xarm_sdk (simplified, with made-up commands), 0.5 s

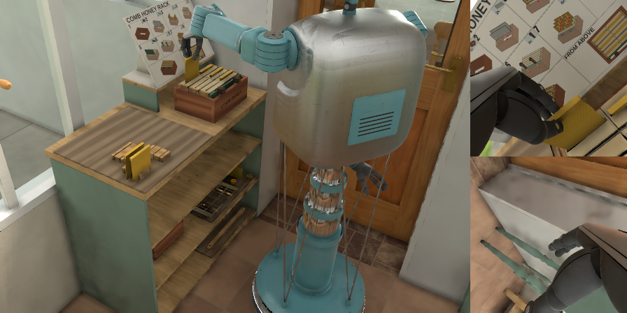R 60 -292 611, -85 -6 -52, 23 -93 -27, 96, tips 15 -12 123, 21 106 124, 4 106 125. L 668 261 1021, -2 8 -100, -82 -56 -3, 7, tips 15 -36 124, 23 -57 125, 6 -58 126. Base. Camera -1049 853 1822, 74 -34 -58, -40 -91 3
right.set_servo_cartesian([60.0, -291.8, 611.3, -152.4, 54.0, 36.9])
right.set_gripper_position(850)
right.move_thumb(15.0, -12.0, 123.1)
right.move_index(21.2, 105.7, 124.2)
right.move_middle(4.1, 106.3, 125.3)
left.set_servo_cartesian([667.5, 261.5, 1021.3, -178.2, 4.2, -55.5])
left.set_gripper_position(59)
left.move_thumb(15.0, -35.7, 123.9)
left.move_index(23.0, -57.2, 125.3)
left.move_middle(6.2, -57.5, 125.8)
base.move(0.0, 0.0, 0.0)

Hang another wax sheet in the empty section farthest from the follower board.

left.set_servo_cartesian([661.4, 265.2, 978.4, -177.9, -0.8, -55.9])
left.set_gripper_position(0)
left.move_thumb(15.5, -44.8, 121.0)
left.move_index(22.5, -52.7, 124.1)
left.move_middle(5.7, -53.3, 123.4)
